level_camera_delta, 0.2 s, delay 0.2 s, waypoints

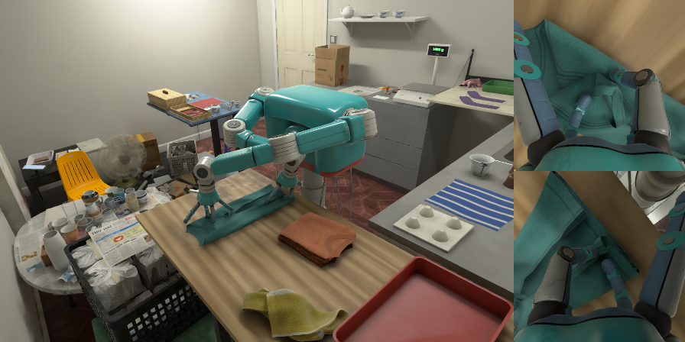R 58 734 1179, -22 94 28, 59 35 -73, 14, tips 0 -14 123, 96 0 108, 0 14 123, -91 0 113. L -234 736 1046, -6 100 1, -45 -4 89, 40, tips 0 27 123, 96 0 109, 0 -27 123, -91 0 113. Base. Camera 760, -3 46 89, 100 7 0

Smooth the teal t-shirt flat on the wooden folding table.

R494500508500500499499t500500500i500500500m500500500r495500496 L498500502500500500488t500493500i500500500m500507500r495500496 B500500500
